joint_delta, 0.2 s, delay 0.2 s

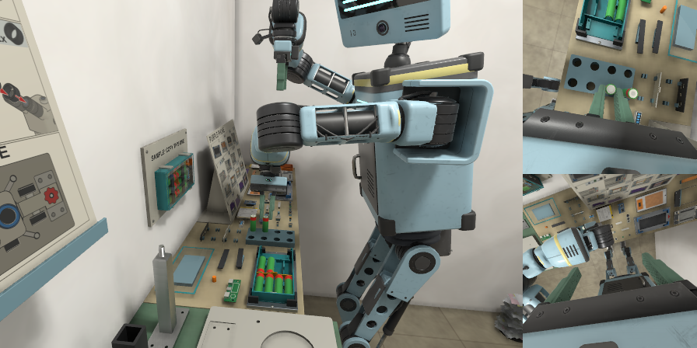R joints 122 5 -67 84 110 -115 88, 364 21 446, 0 0 -100, 0 -100 0, 110. L joints 99 17 -112 103 82 -98 0, 383 142 65, -1 49 -87, 100 4 1, 17. Torso joints 503. Base. Camera 299 942 458, 12 -94 -31, -99 -14 3

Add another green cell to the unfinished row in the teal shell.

R501498500498500500501500 L537595525587515538485483
